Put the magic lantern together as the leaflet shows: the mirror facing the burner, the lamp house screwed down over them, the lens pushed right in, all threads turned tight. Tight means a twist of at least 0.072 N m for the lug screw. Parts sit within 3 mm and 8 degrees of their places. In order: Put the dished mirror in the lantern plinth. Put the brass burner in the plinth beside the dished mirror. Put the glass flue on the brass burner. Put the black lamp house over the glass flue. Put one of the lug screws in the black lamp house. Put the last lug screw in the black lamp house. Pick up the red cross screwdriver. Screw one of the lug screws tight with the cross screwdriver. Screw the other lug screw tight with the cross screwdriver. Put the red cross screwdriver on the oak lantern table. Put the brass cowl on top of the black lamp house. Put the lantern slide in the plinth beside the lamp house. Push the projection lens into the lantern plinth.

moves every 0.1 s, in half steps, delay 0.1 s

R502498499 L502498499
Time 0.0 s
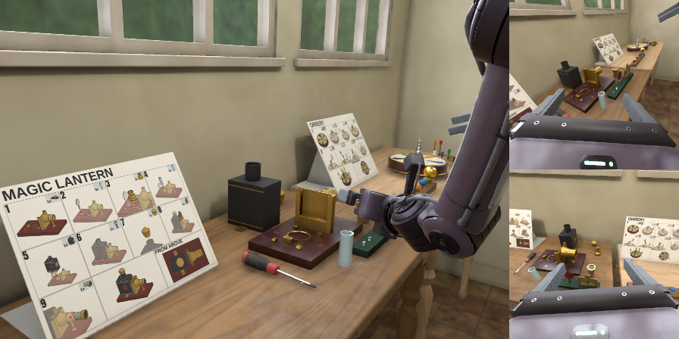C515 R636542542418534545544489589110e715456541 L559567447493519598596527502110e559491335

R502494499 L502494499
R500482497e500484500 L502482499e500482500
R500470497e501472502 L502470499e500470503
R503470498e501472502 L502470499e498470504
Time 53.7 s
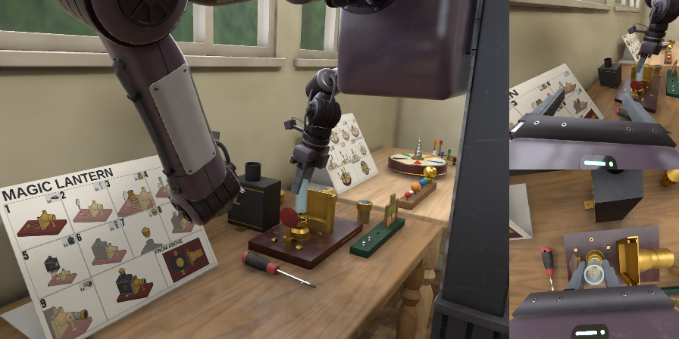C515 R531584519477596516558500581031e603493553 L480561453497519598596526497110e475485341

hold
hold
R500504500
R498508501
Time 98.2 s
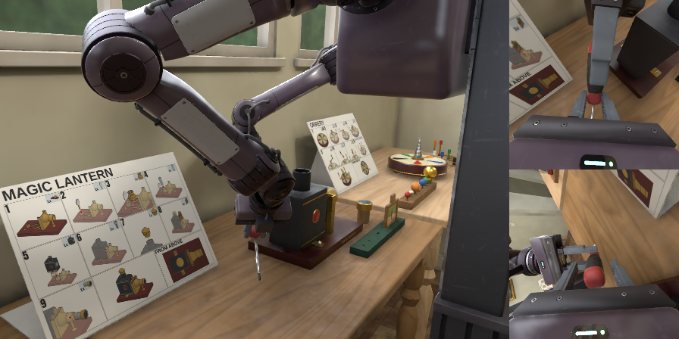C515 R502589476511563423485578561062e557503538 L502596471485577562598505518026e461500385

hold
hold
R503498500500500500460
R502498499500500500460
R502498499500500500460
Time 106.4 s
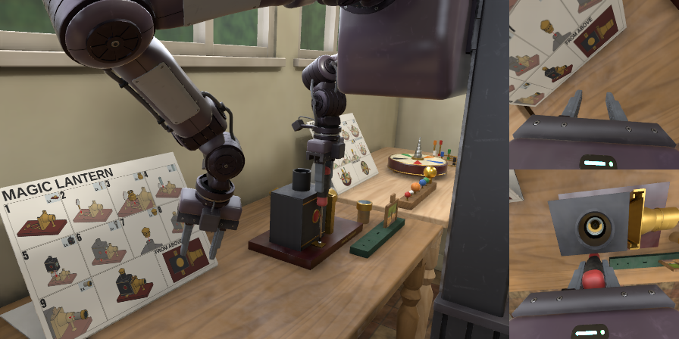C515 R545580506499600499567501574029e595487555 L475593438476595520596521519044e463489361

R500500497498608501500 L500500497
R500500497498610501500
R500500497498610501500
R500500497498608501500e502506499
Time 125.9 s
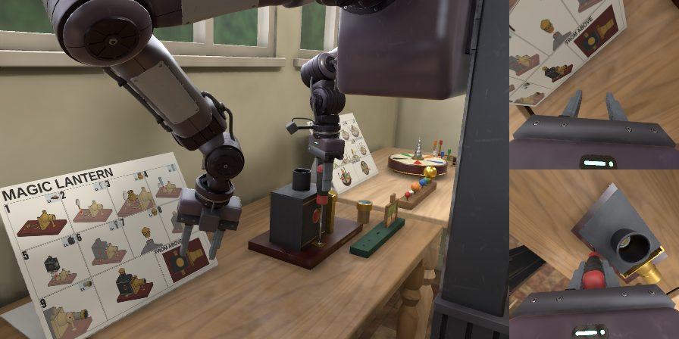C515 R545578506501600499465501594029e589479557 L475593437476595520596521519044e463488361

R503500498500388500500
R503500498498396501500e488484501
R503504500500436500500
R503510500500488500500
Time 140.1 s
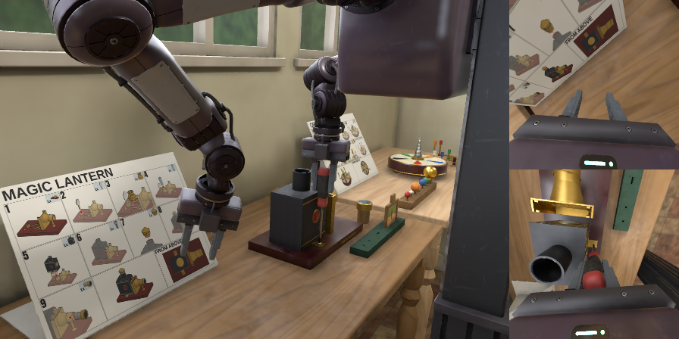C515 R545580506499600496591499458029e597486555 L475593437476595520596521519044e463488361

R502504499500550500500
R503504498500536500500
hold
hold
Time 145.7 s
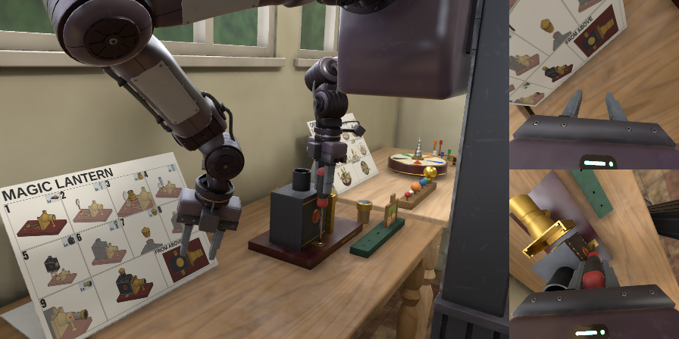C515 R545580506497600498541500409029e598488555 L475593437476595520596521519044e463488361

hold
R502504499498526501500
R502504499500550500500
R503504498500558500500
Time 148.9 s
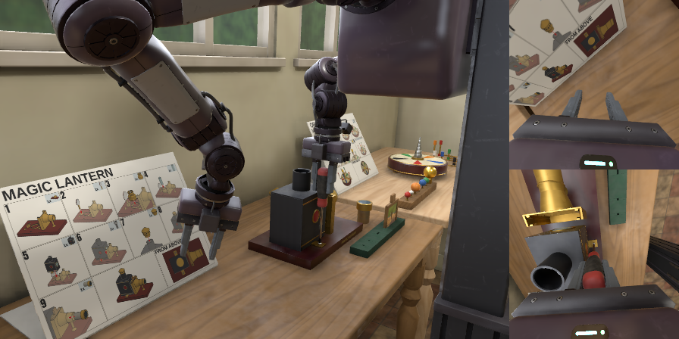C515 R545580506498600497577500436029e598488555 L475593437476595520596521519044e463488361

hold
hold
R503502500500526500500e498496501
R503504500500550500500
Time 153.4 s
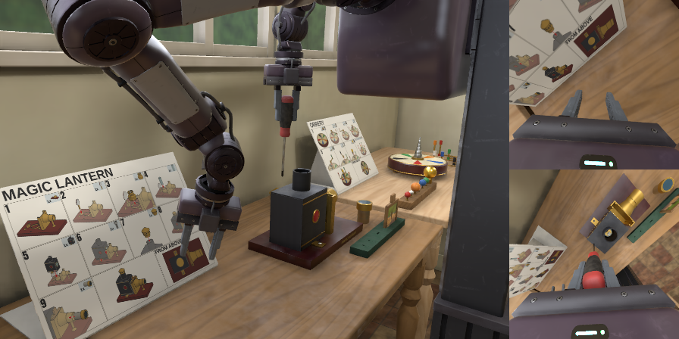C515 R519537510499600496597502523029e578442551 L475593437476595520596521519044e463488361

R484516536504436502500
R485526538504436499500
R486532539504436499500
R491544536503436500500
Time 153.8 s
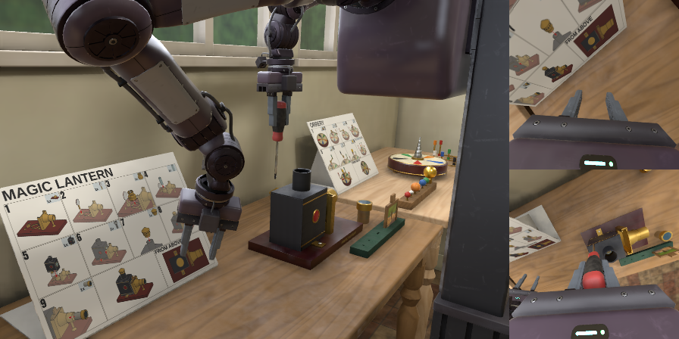C515 R516542518501600499575500566029e576442551 L475593437476595520596520519044e463488361

R496556532502436499500
R504572527500436497500
R511588519499438498500e481564511
R517602510499446498500e486580515
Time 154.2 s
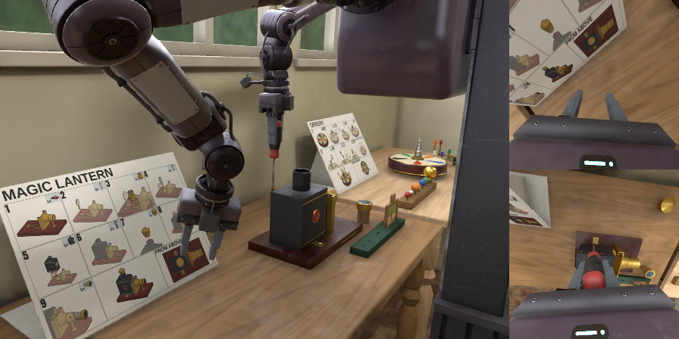C515 R515559525503600500530499595029e571451552 L475593437476595520596520519044e463488361

R521606505499456498500e483576507
R513574501500474500500e487558502
R506534498e497532502
R503508498e497514500
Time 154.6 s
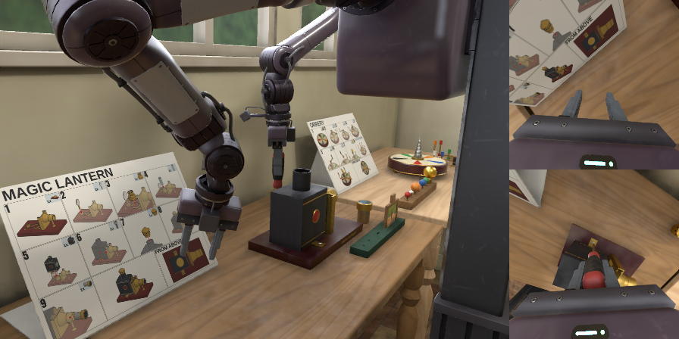C515 R517576526504600501509499600029e569463553 L475593438476595520596521519044e463488361

hold
hold
R502498499
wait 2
R502498499500498500500
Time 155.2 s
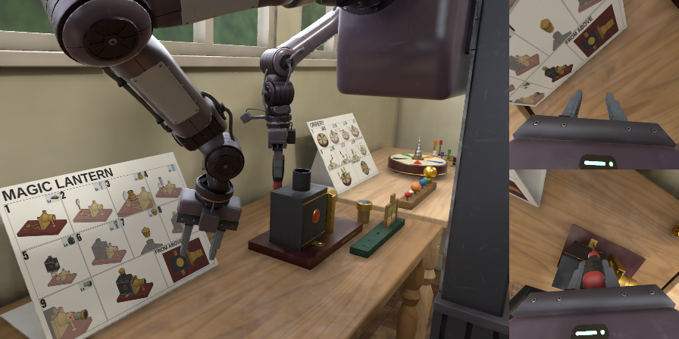C515 R517576526504600501509499600029e569463553 L475593437476595520596520519044e463488361

L500498500
hold
hold
hold
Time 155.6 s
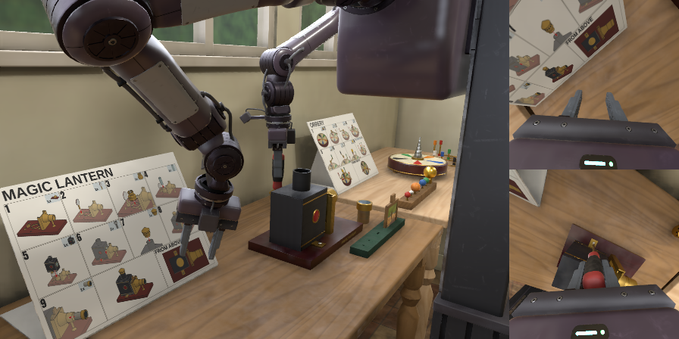C515 R517576526504600501508499600029e569463553 L475593437476595520596520519044e463488361

R503504500499502498500
R503508500e497520500
R502508499e501522502
R503506498e500516500
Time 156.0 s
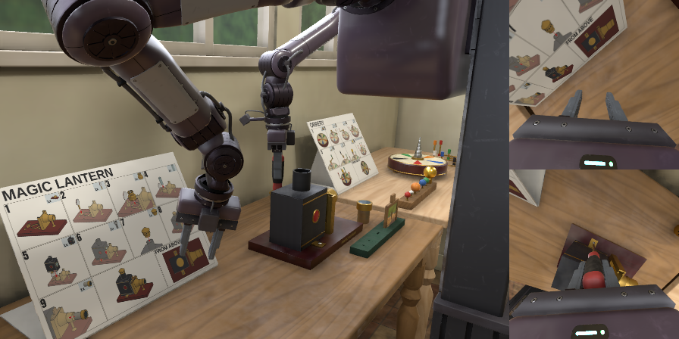C515 R517577526505600500509500600029e569465553 L475593438476595520596521519044e463488361

R503504500e500512500
R503502500e499508498
R502502499e493500497
R502504499e493504497
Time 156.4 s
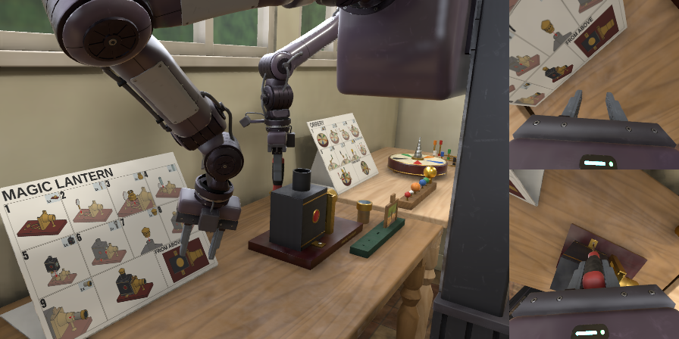C515 R517578526505600500509500600029e570468554 L475593438476595520596521519044e463488361

R502506499
R502506499500508500500
R502502499500544500500
R502500499500582500500
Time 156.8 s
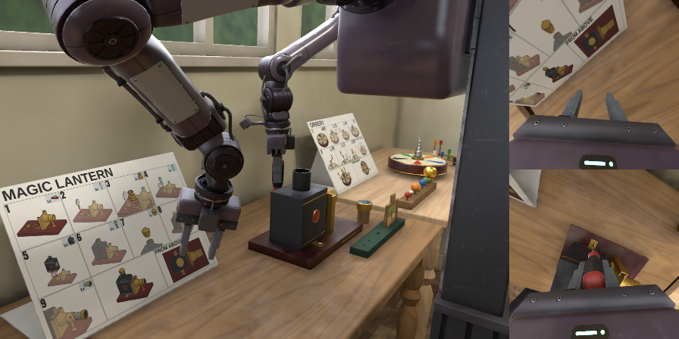C515 R517580526505600499524499597029e570469553 L475593437476595520596520519044e463488361

R503500498498600501500
R503500500500604503500e518518504
R502500499500604500500
R502500499500604500500
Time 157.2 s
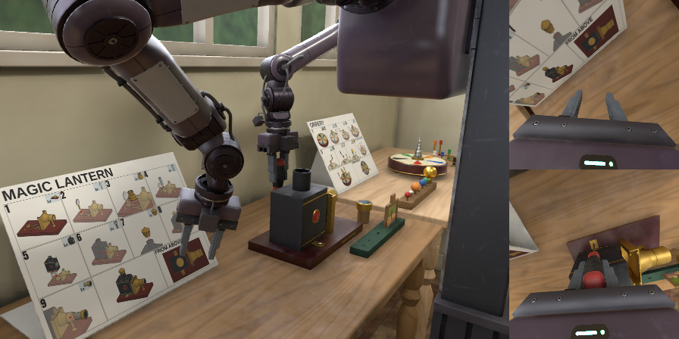C515 R517580526503600496580500560029e573473555 L475593438476595520596521519044e463488361

R502500499500604500500
R502500499500604500500
R502500499500602500500e513516501
R502500499500604500500
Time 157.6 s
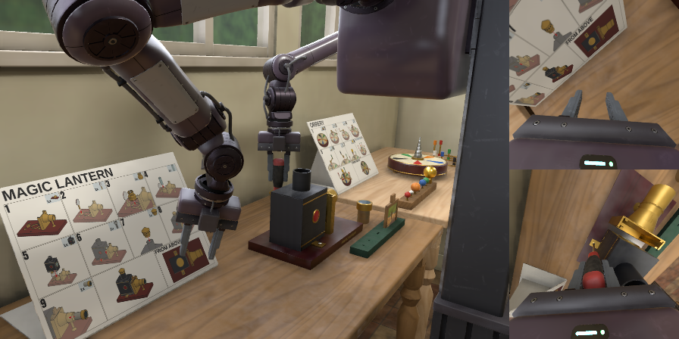C515 R517580526499600495597500475029e579478555 L475593438476595520596520519044e463488361

R502500499500604500500
R503500500500604500500e507510500
R503500500500604500500
R502500499500604500500e502508499
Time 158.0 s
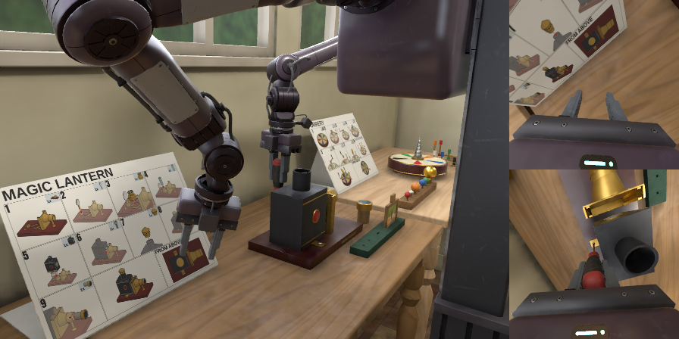C515 R517580526496600497558500418029e581480556 L475593437476595520596520519044e463488361

R502500499500602500500
R502500499500604500500
R503500500500604500500
R503500500498596501500e498512497
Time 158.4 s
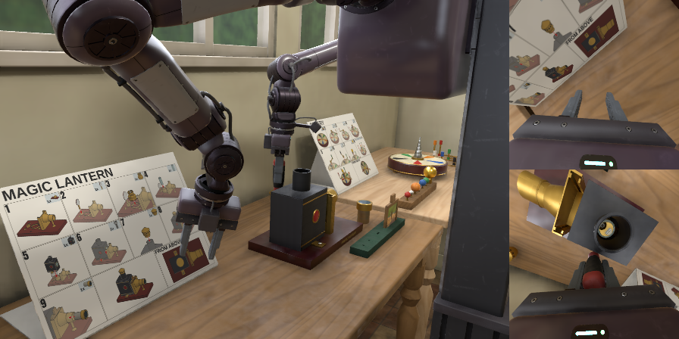C515 R517580526495600501472500404029e583484555 L475593438476595520596520519044e463488361

R503500500498560501500
hold
hold
R502500499500500500500
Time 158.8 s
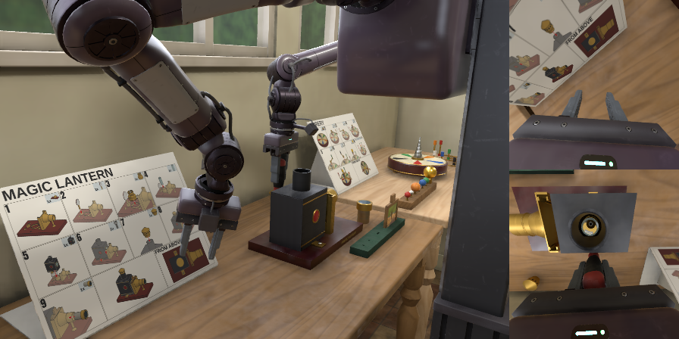C515 R517580526495600502448499415029e583485555 L475593438476595520596521519044e463488361

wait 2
R502494499
R502490499500492500500
R502490499500452500500
R503494498500410500500
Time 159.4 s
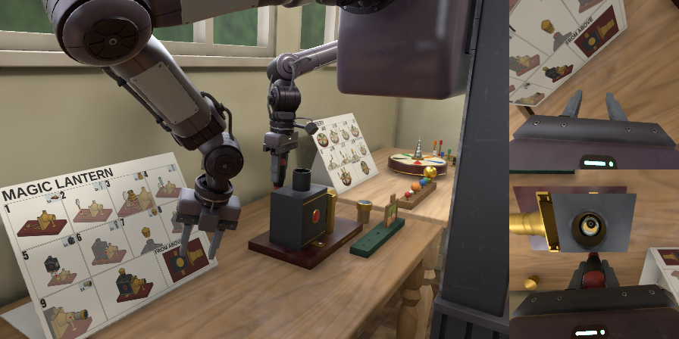C515 R517579526495600502455499411029e583484555 L475593438476595520596520519044e463488361

R503498498500392500500e494484502
R502498499500390500500
R500498500501390502500
R502498499501390502500e486482500
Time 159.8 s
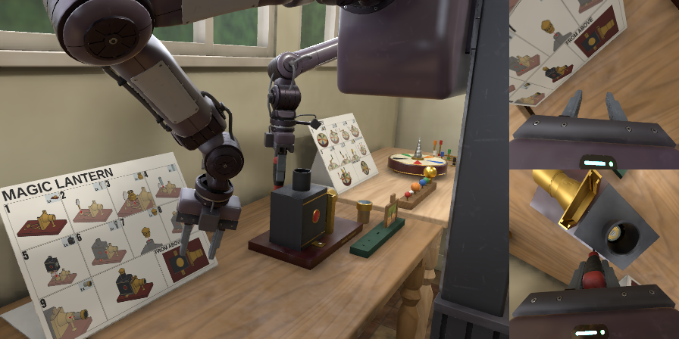C515 R517578526496600498534499406029e582480556 L475593438476595520596521519044e463488361

R503498498500388500500
R502498499500388500500
R502498499500388500500
R502498499501388502500e472482495
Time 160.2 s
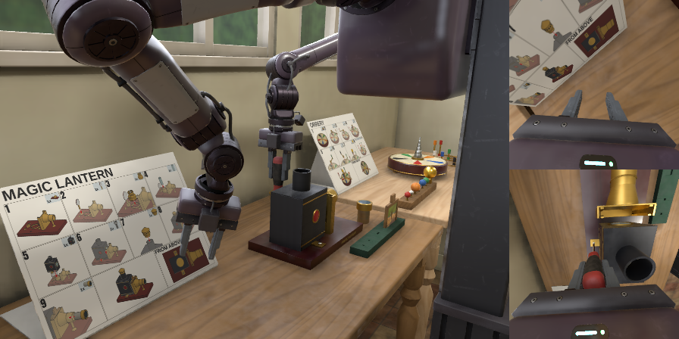C515 R517579526499600495593499464029e579477556 L475593438476595520596521519044e463488361

R502498499501390502500
R503498498500390500500
R504498499500388500500e471478494
R503498500500388500500
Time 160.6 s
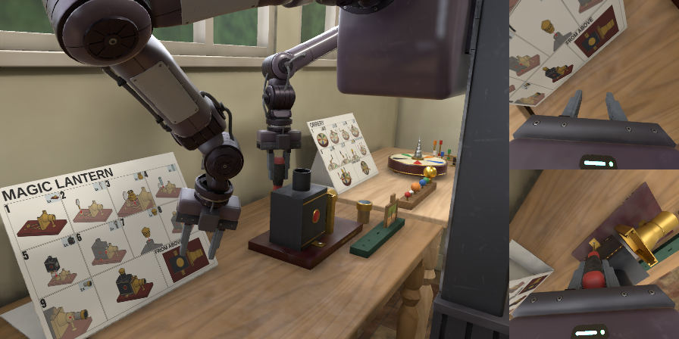C515 R517578526502600496593500537029e575474555 L475593438476595520596521519044e463488361

R502498499501390502500
R502498499501390502500
R503498500500388500500e474474491
R502498499500388500500e485490496
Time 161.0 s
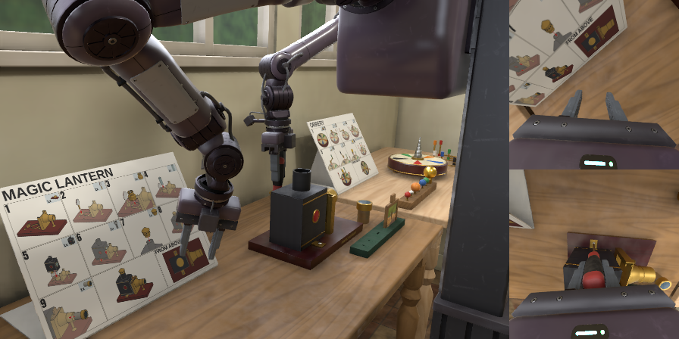C515 R517578526504600500522499597029e569467553 L475593438476595520596520519044e463488361

R502498499500390500500
R504498499500390500500e497502500
R502498499500388500500
R504500499500396500500e501508502
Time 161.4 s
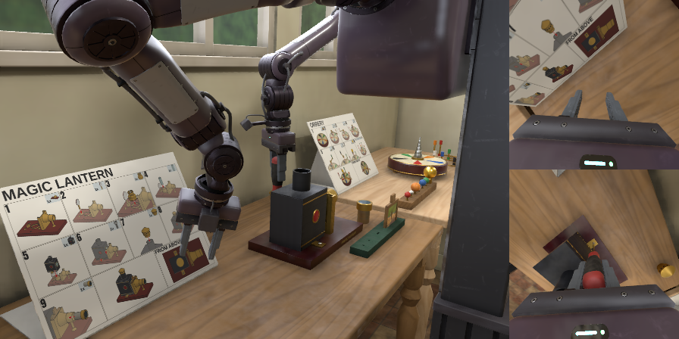C515 R517578526504600503450499587029e569467553 L475593437476595520596520519044e463488361

R502504499500436500500
R503510500500486500500
R500508500500544500500
R502502499500590500500
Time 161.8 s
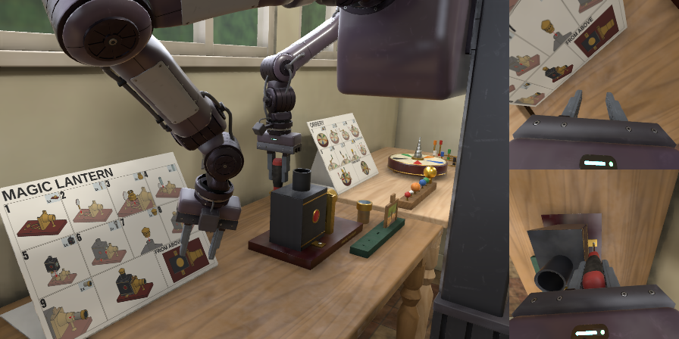C515 R517580526502600504416499554029e569468553 L475593437476595520596521519044e463488361

R503502498498608501500
R503502500498612501500
R502502499498614501500
R503502498501614502500
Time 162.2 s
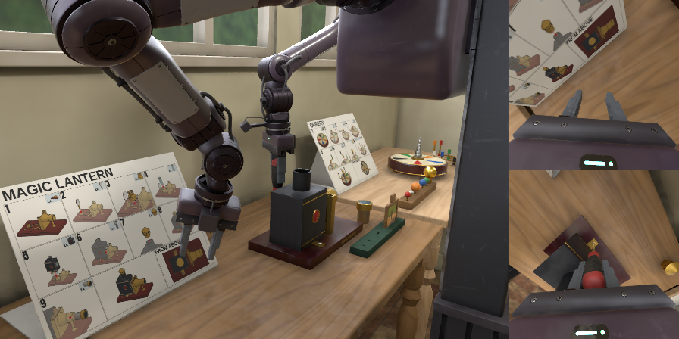C515 R517580526505600501476500597029e571473554 L475593437476595520596520519044e463488361

R503502498501612502500e511514502
R502502499500612500500
R502502499500614500500
R503502500500614500500e520514503
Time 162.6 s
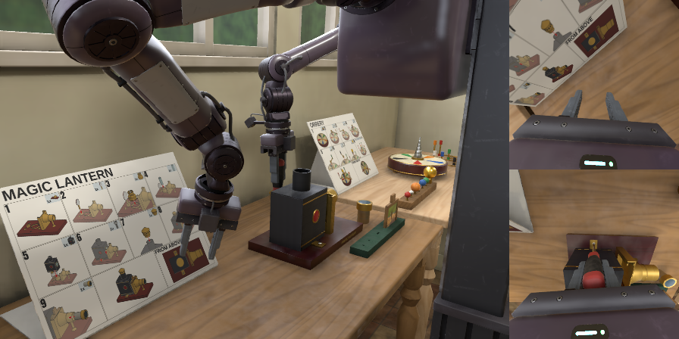C515 R517580526504600497566499575029e575478555 L475593437476595520596520519044e463488361

R503502500498612501500
R502502499500612500500
R502502499500614500500
R502502499500614500500
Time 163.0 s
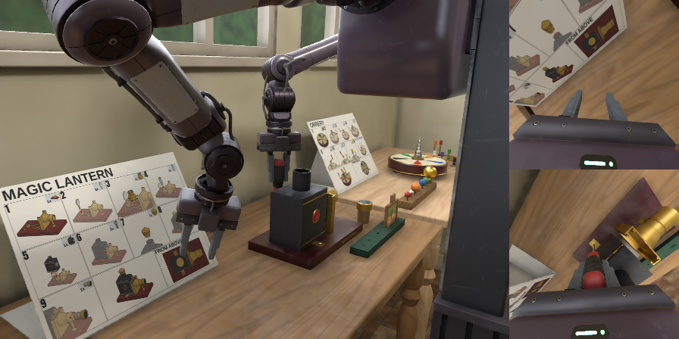C515 R517580526501600495599499511029e579481555 L475593438476595520596521519044e463488361

R503502500500614500500e514514500
R502502499500612500500
R502502499500612500500
R504502499500614500500
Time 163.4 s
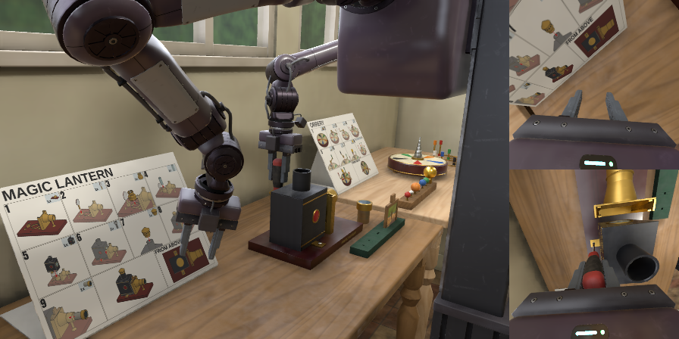C515 R517580526497600496573499432029e583484555 L475593437476595520596521519044e463488361

R503502500500614500500e506514498
R503502500500612500500
R502502499500612500500
R503502498500606500500
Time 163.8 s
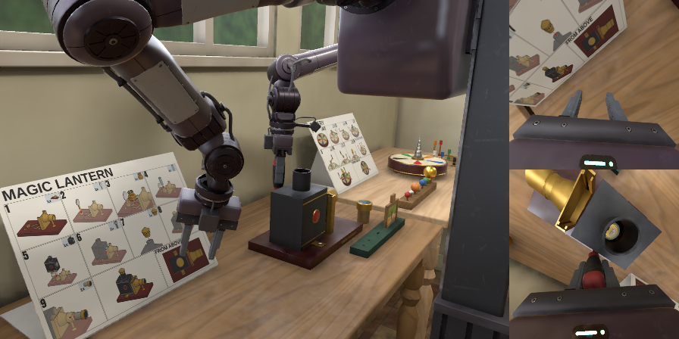C515 R517580526495600500486500401029e584489554 L475593437476595520596520519044e463488361

R504502499498566501500
R504502499498522501500
hold
hold
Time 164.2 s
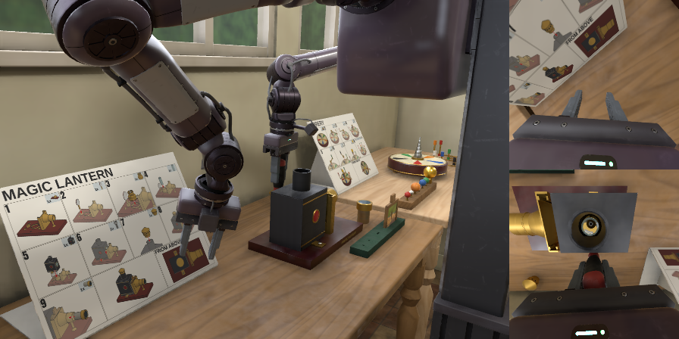C515 R517580526495600502448499414029e585490554 L475593438476595520596521519044e463488361

R502496499
R502490499500494500500
R502490499500454500500e495484503
R503494498500410500500e496480505
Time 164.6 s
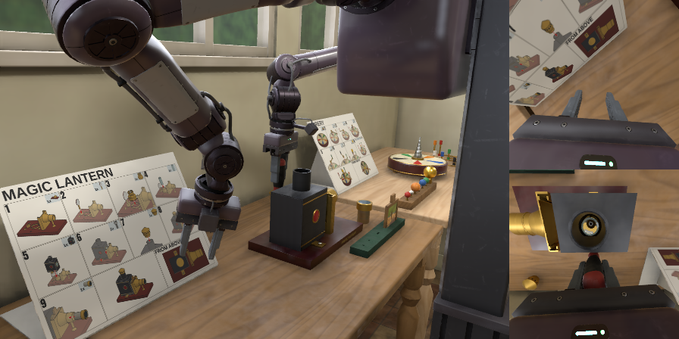C515 R517579526495600502450499413029e585490554 L475593438476595520596520519044e463488361

R502498499500392500500
R502498499500390500500
R502498499500388500500
R502498499501388502500e487482502
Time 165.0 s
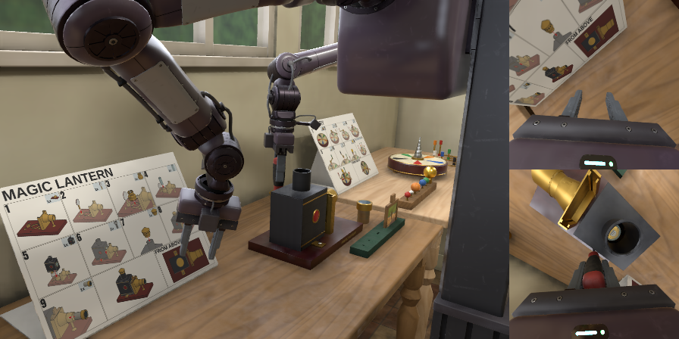C515 R517579526496600498523499403029e585487555 L475593437476595520596521519044e463488361

R503498498501388502500
R502498499500390500500
R502498499500390500500
R502498499500388500500e477484499
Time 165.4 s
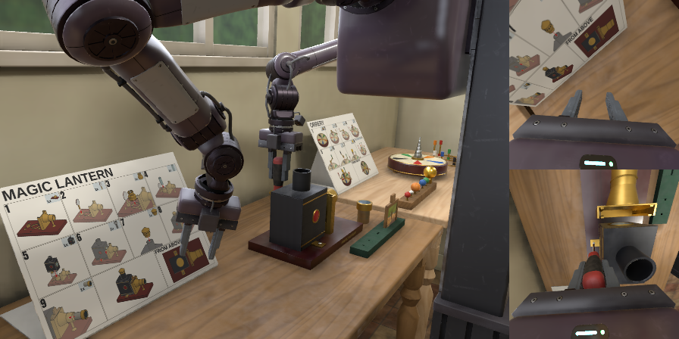C515 R517579526498600495589499454029e582483555 L475593438476595520596521519044e463488361

R502498499501388502500
R502498499501388502500
R504498499500388500500e476482497
R504498499500390500500
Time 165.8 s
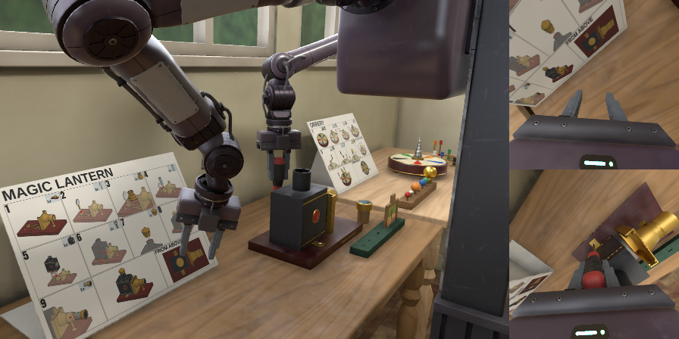C515 R517579526502600496593500537029e578480555 L475593438476595520596521519044e463488361

R502498499500390500500
R502498499500388500500e475478496
R502498499500388500500
R502498499500390500500
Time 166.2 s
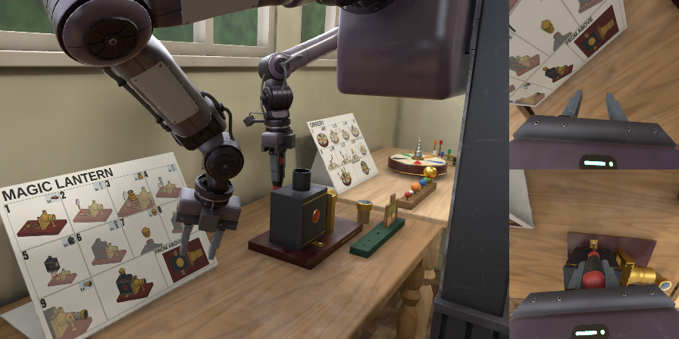C515 R517579526505600499533500595029e573475554 L475593438476595520596521519044e463488361

R503498500500390500500
R503498500498390501500
R502498499498388501500e488476497
R502500499500396500500
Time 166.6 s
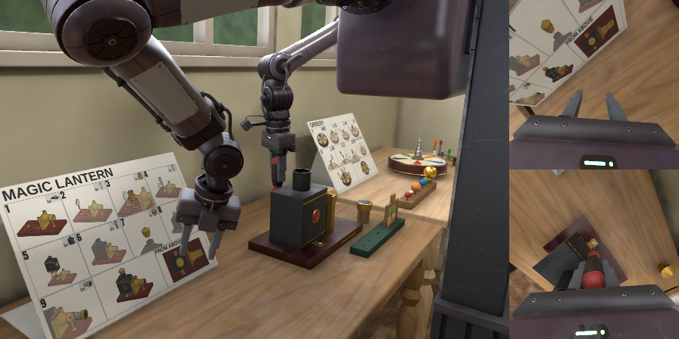C515 R517579526504600502450500587029e571471554 L475593437476595520596520519044e463488361

R502504499500436500500
R503510498500486500500
R504508499500544500500
R502504499498590501500
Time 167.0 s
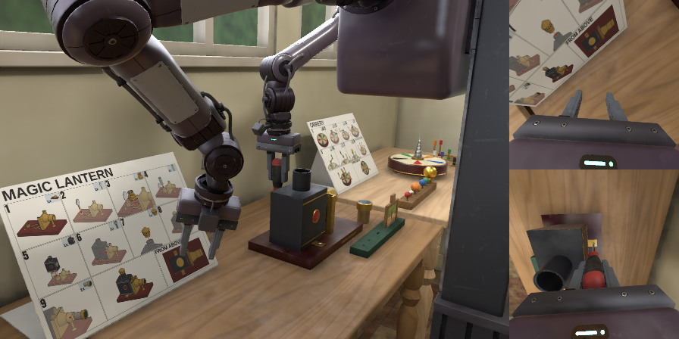C515 R517580526503600504419500558029e569470553 L475593437476595520596520519044e463488361

R502504499498610501500
R502504499498614501500e508522501
R503504498501612502500
R503504498501612502500
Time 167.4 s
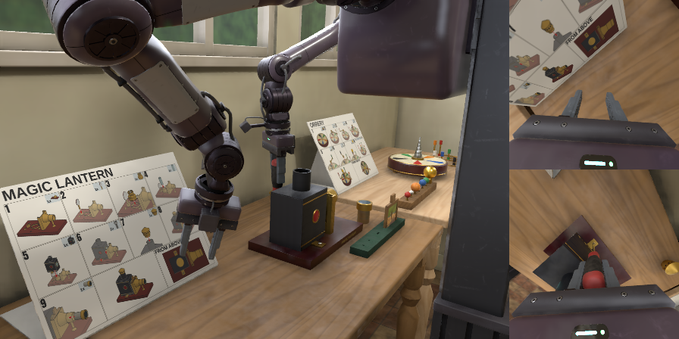C515 R517580526505600501476500597029e571473554 L475593437476595520596521519044e463488361

R503502500498614501500
R503502500498614501500
R502502499500614500500e513518501
R502504499500614500500
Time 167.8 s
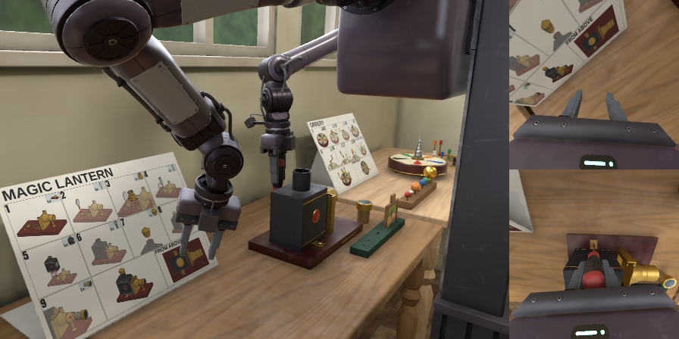C515 R517580526504600498557500582029e575478555 L475593438476595520596520519044e463488361

R502504499500614500500
R502502499500614500500
R503502500500614500500
R503504500498614501500e517514500
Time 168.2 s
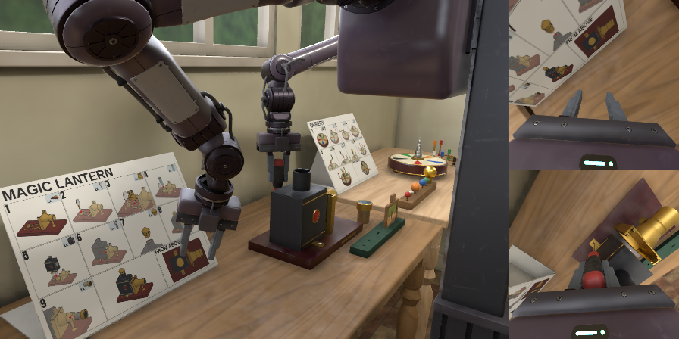C515 R517580526501600495600499500029e580483555 L475593437476595520596520519044e463488361

R503504500498614501500
R502504499500614500500
R502502499500614500500
R503502500500614500500
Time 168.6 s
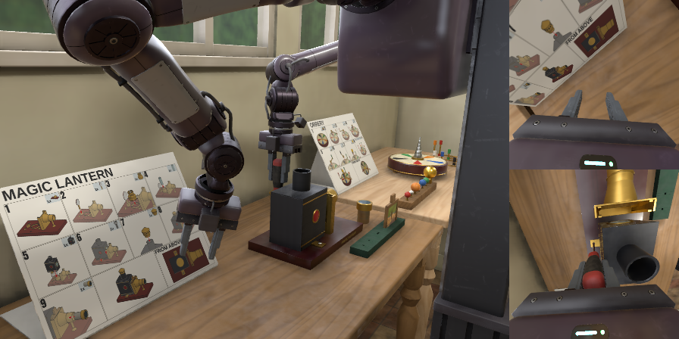C515 R517580526497600496573500432029e583485555 L475593437476595520596521519044e463488361

R503502500498614501500e505514497
R503504500498614501500
R502502499500614500500
R502502499500604500500
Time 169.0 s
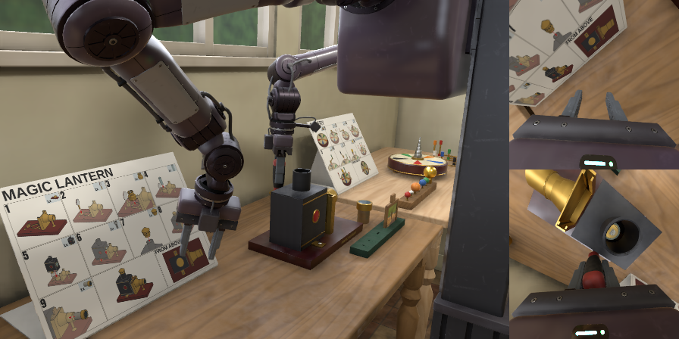C515 R517580526495600500485500401029e585490554 L475593437476595520596521519044e463488361

R502502499498566501500
R503502500498524501500
hold
hold
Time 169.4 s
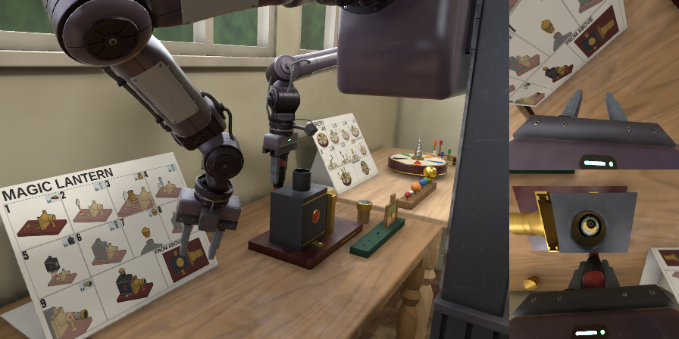C515 R517580526496600502449500414029e585491553 L475593438476595520596521519044e463488361

R503496498e494490502
R503490498500494500500e492478506
R502490499500454500500e493472507
R502494499500410500500e496478505
